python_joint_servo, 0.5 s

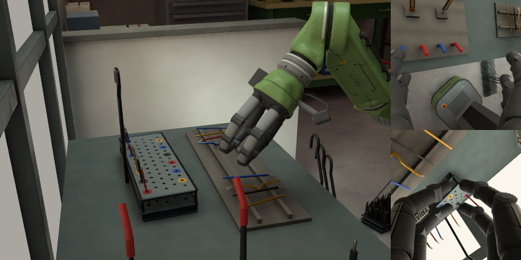R joints 11 -3 27 109 31 -113 4, 574 -323 100, 63 -23 -74, 76 40 51, 9, tips 18 -12 146, 18 12 146, -18 12 147, -18 -12 146. L joints -2 34 10 87 153 156 -167, 601 38 140, 11 -58 -81, -59 -69 41, 126, tips 18 74 147, 18 -74 147, -18 -74 147, -18 74 147. Torso joints 660. Base. Camera 1067 92 394, -65 -67 -37, -71 70 -3
right.servo_j([0.196, -0.044, 0.478, 1.907, 0.538, -1.967, 0.062])
right.gripper.move(0.009)
right.move_thumb(0.018, -0.012, 0.146)
right.move_index(0.018, 0.012, 0.146)
right.move_middle(-0.018, 0.012, 0.147)
right.move_ring(-0.018, -0.012, 0.146)
left.servo_j([-0.029, 0.595, 0.174, 1.521, 2.669, 2.716, -2.909])
left.gripper.move(0.126)
left.move_thumb(0.018, 0.074, 0.147)
left.move_index(0.018, -0.074, 0.147)
left.move_middle(-0.018, -0.074, 0.147)
left.move_ring(-0.018, 0.074, 0.147)
torso.move(0.660)
base.move(0.000, 0.000, 0.000)

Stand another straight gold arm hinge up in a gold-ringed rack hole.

right.servo_j([0.061, -0.136, 0.372, 2.017, 0.361, -1.793, -0.761])
right.move_index(0.018, 0.013, 0.146)
right.move_middle(-0.018, 0.012, 0.146)
left.servo_j([-0.029, 0.596, 0.172, 1.521, 2.670, 2.714, -2.908])
